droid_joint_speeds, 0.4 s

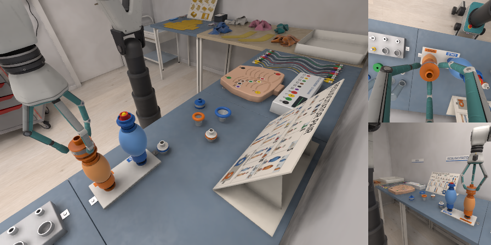R joints 63 81 -65 96 -94 88 124, 442 -464 223, 0 0 -100, 35 94 0, 56, tips 0 -35 199, 30 17 200, -30 17 199. Torso joints 470. Base. Camera 844 -484 540, -54 52 -67, 73 68 -6

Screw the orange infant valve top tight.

[-0.04, 0.00, 0.05, 0.02, -0.02, 0.00, -2.03, 0.66, 0.000, 0.000, 0.000, 0.003, 0.002, 0.000, 0.000, 0.000, 0.000, 0.000, 0.000, 0.000, 0.000]
